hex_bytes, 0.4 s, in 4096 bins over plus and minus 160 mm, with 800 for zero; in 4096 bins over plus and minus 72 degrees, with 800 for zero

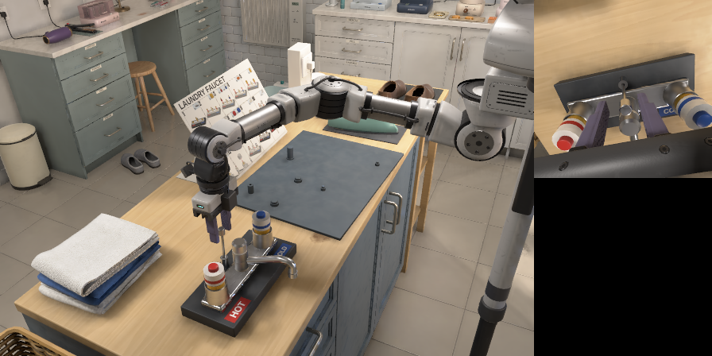R -141 696 875, 1 100 0, 47 -1 88, 40. Base. Camera 838, -3 54 84, 100 5 0

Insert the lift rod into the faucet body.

800801740800800800A2D800800800
